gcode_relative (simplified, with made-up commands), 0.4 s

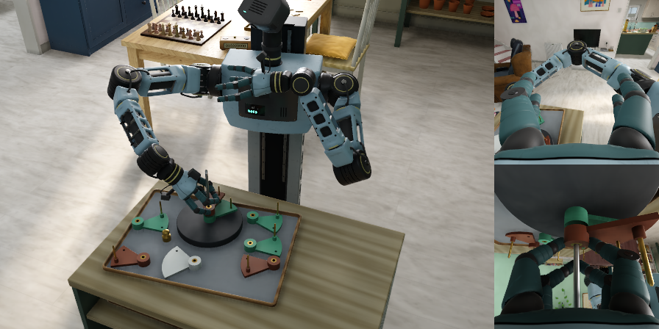R 479 -102 892, -12 69 -71, -98 -17 0, 26, tips 19 -21 130, 19 21 130, -19 5 125, -19 -5 125. L 281 -95 1183, -3 -99 -13, -100 3 -2, 112, tips 19 66 131, 19 -66 131, -19 -66 131, -19 66 131. Base. Camera 1602 237 1889, -79 -16 -59, -20 98 -1

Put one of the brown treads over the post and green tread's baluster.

T1 G91 G1 X0.8 Y0.3 Z-0.7 A0.0 B0.0 C0.0 S11.0
T2 G91 G1 X-0.3 Y0.5 Z-0.9
